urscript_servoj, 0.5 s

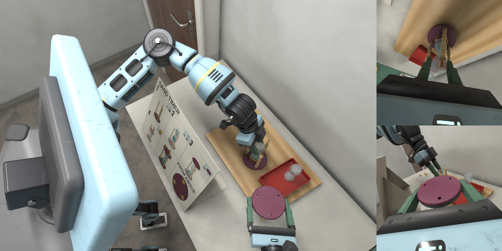R joints 77 30 -50 89 -63 44 122, 580 -10 176, 16 98 -14, 99 -17 -1, 95. L joints 139 39 -124 95 -80 47 17, 607 192 127, 34 -24 -91, 58 82 1, 36. Torso joints 420. Base. Camera 402 -124 886, -4 50 -86, 99 -9 -10
servoj([1.3437, 0.5216, -0.8694, 1.5523, -1.1068, 0.7715, 2.1320]) # right
rq_move(36) # right
servoj([2.4290, 0.6749, -2.1635, 1.6649, -1.3964, 0.8187, 0.2930]) # left
rq_move(172) # left
set_torso([0.420])
set_base([0.000, 0.000, 0.0000])

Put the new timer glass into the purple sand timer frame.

rq_move(60) # right
servoj([2.4140, 0.6732, -2.1678, 1.6641, -1.4112, 0.8050, 0.2999]) # left
rq_move(180) # left
